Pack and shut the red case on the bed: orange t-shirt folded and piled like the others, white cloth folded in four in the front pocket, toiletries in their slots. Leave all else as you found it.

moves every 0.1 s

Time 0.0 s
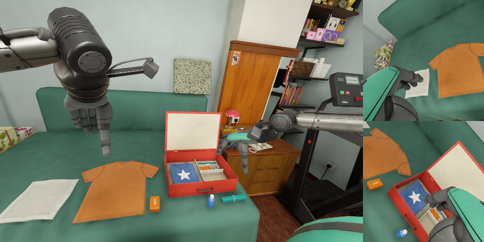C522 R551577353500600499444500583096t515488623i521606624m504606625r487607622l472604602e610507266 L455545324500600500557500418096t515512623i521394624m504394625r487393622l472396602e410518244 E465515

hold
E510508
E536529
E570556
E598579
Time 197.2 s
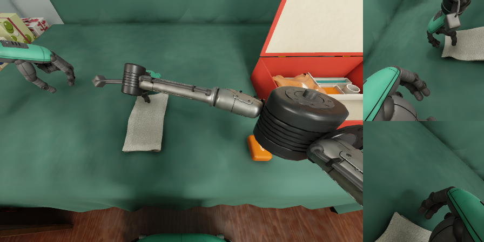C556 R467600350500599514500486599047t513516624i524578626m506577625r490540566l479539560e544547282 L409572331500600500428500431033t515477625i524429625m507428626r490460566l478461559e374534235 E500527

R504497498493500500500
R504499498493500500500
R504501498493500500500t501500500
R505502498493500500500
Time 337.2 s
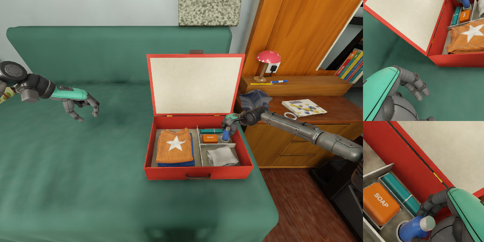C543 R559634375500600499471501596029t515525624i524569626m506569625r490543556l478541551e592556277 L409589353500600500428500431033t515477625i524429625m507428626r490460566l478461559e387559257 E500527

R500502500t502511498m500496499
R501502500i499493498m500495498
R501502499
R500503499
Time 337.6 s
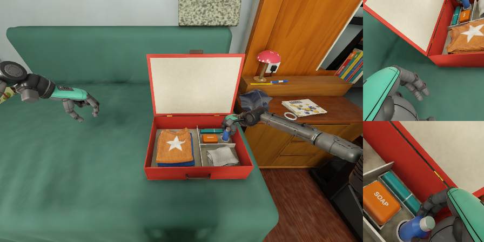C543 R559635375500600499471501596029t515525624i524569625m506568625r490543556l478541551e592557278 L409589353500600500428500431033t515477625i524429625m507428626r490460566l478461559e387559257 E500527

R499503500m500496499
R500504500
R500504500
R500504500
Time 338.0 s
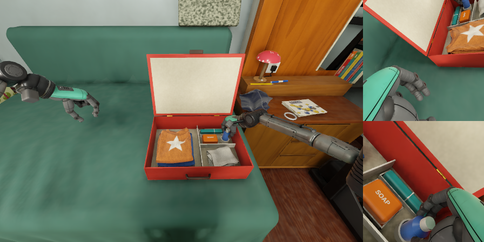C543 R559637375500600499471501596029t515525624i524569625m507568625r490543556l478541551e591558278 L409589353500600500428500431033t515477625i524429625m507428626r490460566l478461559e387559257 E500527

R500504500
R500504499
R500499500
R500499499
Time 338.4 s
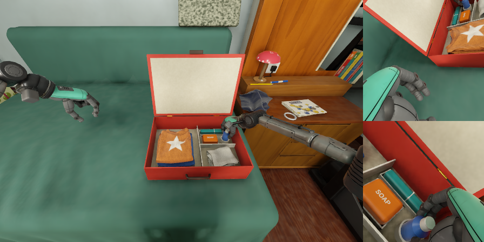C543 R559638376500600500471500596029t515525624i524569625m507568625r490543556l478541551e590558278 L409589353500600500428500431033t515477625i524429625m507428626r490460566l478461559e387559258 E500527

hold
hold
hold
hold
Rt501510498i499494499
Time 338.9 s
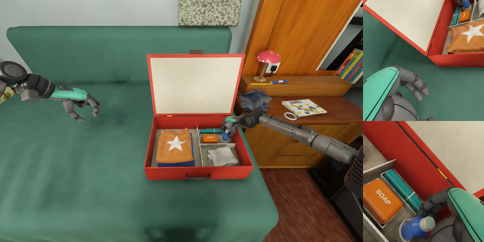C543 R559638375500600499471501596029t515525624i524569625m507568625r490543556l478541551e590558278 L409589353500600500428500431033t515477625i524429625m507428626r490460566l478461559e387559257 E500527

Rt501505499i499497499m500498499
Rt500499500i500501500m500501500
Rt500499500
Rt500498500i500502500m500502500
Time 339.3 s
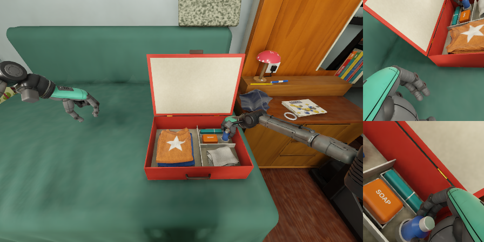C543 R559638375500600499471501596032t515523625i524571625m506569625r490543556l478541551e590558278 L409589353500600500428500431033t515477625i524429625m507428626r490460566l478461559e387559257 E500527

Rt500498500i500502500m500502500
Rt500496500i500504500m500504500
Rt500493500i500507500m500507500r500498504l500499504
Rr500499503
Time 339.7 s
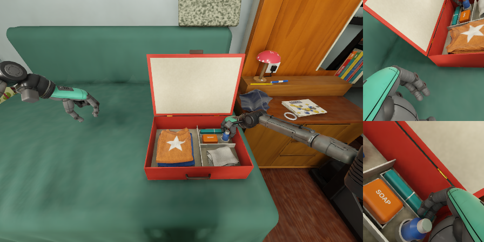C543 R559637375500600500471501596044t515518625i524577625m507576625r490542558l478541553e590558278 L409589353500600500428500431033t515477625i524429625m507428626r490460566l478461559e387559257 E500527

Rm500504500r500498507l501498508
Rr500499504l501499506
Ri499500500r500500504l501500506
Rr500500502l501500506
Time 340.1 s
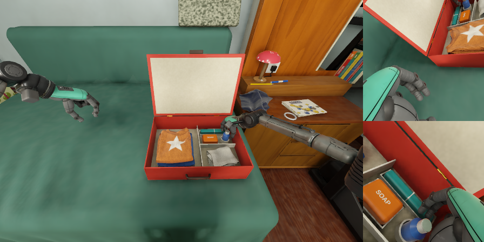C543 R559637375500600500471500596048t515515624i524579625m507578625r490541564l479539560e590558278 L409589353500600500428500431033t515477625i524429625m507428626r490460566l478461559e387559258 E500527

Rr500500502
hold
Rr500499501l500500502
Rr500499501
R500499500
R500498500
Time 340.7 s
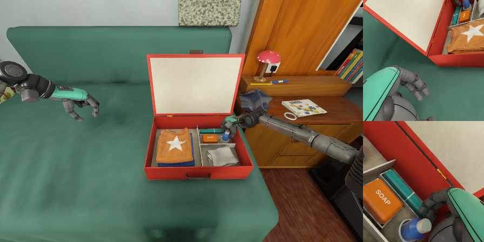C543 R559637375500600500471500596048t515515624i523579625m507578625r490540566l479539564e591558278 L409589353500600500428500431033t515477625i524429625m507428626r490460566l478461559e387559257 E500527

R499494500l500500499
R499490499l500499498
R499485499l500499497
R498481499l500500498
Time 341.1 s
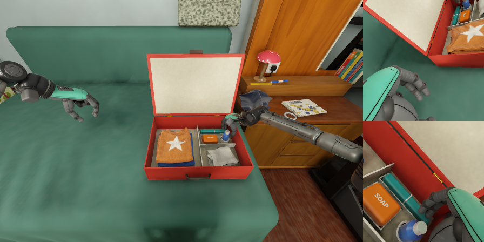C543 R559633375500600500471500596048t515515624i523579625m507578625r490540566l479538562e592556277 L409589353500600500428500431033t515477625i524429625m507428626r490460566l478461559e387559257 E500527

R498478499l501500498
R498478499
R499481499l500501499
R499485499
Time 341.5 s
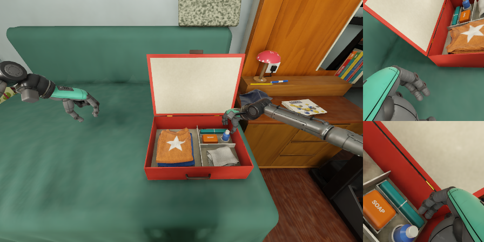C543 R558624375500600500471500596048t515515624i523579625m507578625r490540566l479539561e595553276 L409589353500600500428500431033t515477625i524429625m507428626r490460566l478461559e387559257 E500527

R499490500l500501499
hold
hold
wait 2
R498491498501500500500
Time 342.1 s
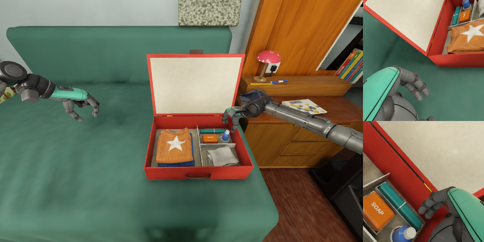C543 R558623375500600500471500596048t515515624i523579625m507578625r490540566l479539560e596552276 L409589353500600500428500431033t515477625i524429625m507428626r490460566l478461559e387559257 E500527

R496483498503501501500
R495477498504501501500
R493476498503501501500e509489496
R492474498504502501500e508488497
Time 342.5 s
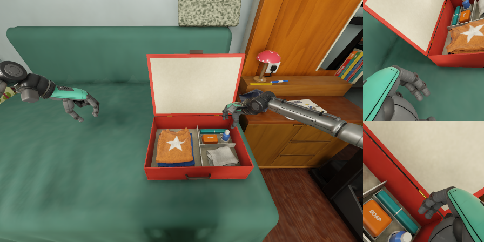C543 R556614374499600504472496596048t515515624i523579625m507578625r490540566l479539560e600548275 L409588353500600500428500431033t515477625i524429625m507428626r490460566l478461559e387559257 E500527

R492474498504502501500e508490496
R491472499504502502500e507491495
R490472499505502502500
R489470500506502501500
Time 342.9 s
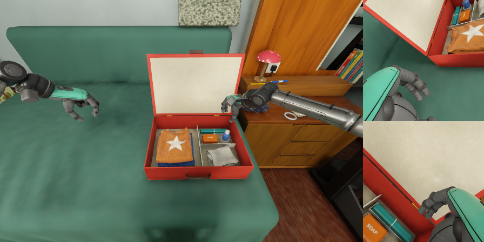C543 R553605374497599510475490596048t515515624i523579625m507578625r490540566l479539560e603545273 L409588353500600500428500431033t515477625i524429625m507428626r490460566l478461559e387559257 E500527

R488470499506502501500
R486469501506503502500
R485469502506504502500
R483468503507504501500
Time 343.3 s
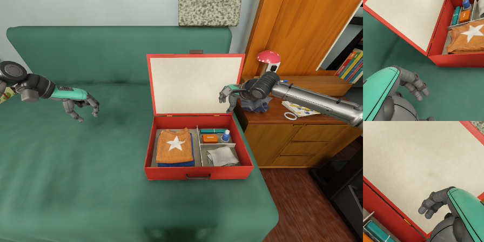C543 R547592375496598519479481596048t515515624i523579625m507578625r490540566l479539560e603542273 L409589353500600500428500431033t515477625i524429625m507428626r490460566l478461559e387559257 E500527

R483468504507503501500e496491505
R482468506507504501500
R482469506508504501500
R481469507508504501500
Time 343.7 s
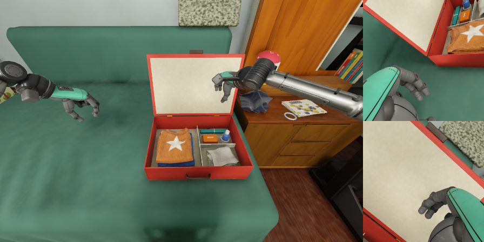C543 R539577378496595531486469594048t515515624i523579625m507578625r490540566l479539560e601540275 L409589353500600500428500431033t515477625i524429625m507428626r490460566l478461559e387559257 E500527

R482469507507504501500
R482469508507503501500
R483469509507503501500e488491510
R483468510507503501500e486489510
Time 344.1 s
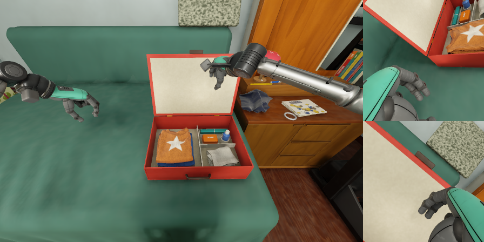C543 R532564381496591541491459591048t515515624i523579625m507578625r490540566l479539560e596537279 L409589353500600500428500431033t515477625i524429625m507428626r490460566l478461559e387559257 E500527

R482466511507503501500
R483464512506503500500
R484467514506503500500
R484469516506502500500
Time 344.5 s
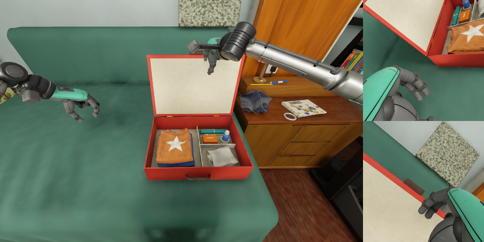C543 R524550387497587549495451587048t515515624i523579625m507578625r490540566l479539560e589533284 L409589353500600500428500431033t515477625i524429625m507428626r490460566l478461559e387559258 E500527

R486474517505502500500
R488480518504502500500
R490487518504501500500
R492494519503501500500e481495507
